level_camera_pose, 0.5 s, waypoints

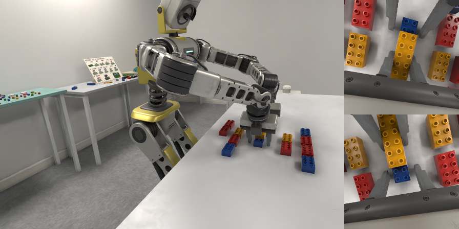R 296 354 699, 22 91 36, 85 0 -53, 54. L 329 351 756, -21 91 -36, -87 0 50, 31. Base. Camera 373, -2 31 95, 100 7 0
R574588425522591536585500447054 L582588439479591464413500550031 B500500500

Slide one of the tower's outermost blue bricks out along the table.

R574588425522591536585500448000 L582588439481591463413502550000
